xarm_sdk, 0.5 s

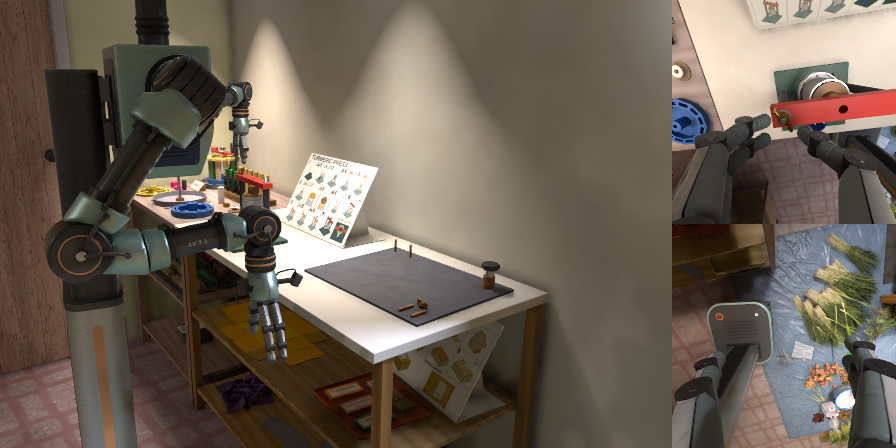R 185 -260 897, 0 -6 -100, 1 -100 6, 126, tips 0 -75 146, 12 74 147, -12 74 147. L 435 745 1098, 0 0 -100, -1 -100 0, 28, tips 0 23 145, 12 -22 147, -12 -22 147. Base. Camera -128 -1260 1426, 41 87 -27, 91 -42 1
right.set_servo_cartesian([185.0, -260.2, 897.4, 176.5, -0.1, 0.5])
right.set_gripper_position(850)
right.move_thumb(0.0, -74.9, 145.6)
right.move_index(11.5, 73.7, 146.7)
right.move_middle(-11.5, 73.7, 146.7)
left.set_servo_cartesian([434.9, 745.3, 1098.4, 180.0, 0.1, -0.8])
left.set_gripper_position(191)
left.move_thumb(0.0, 23.4, 145.3)
left.move_index(11.5, -22.2, 147.0)
left.move_middle(-11.5, -21.9, 146.7)
base.move(0.0, 0.0, 0.0)

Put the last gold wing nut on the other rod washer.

right.set_servo_cartesian([184.2, -259.4, 897.7, 176.5, -0.2, 0.6])
right.move_index(11.5, 73.6, 146.8)
right.move_middle(-11.5, 73.6, 146.8)
left.set_servo_cartesian([434.4, 746.0, 1098.0, 180.0, 0.0, -0.8])
left.set_gripper_position(188)
left.move_thumb(0.0, 23.9, 145.2)
left.move_index(11.5, -21.9, 147.0)
left.move_middle(-11.5, -22.6, 146.6)
base.move(4.5, -13.7, -6.0)
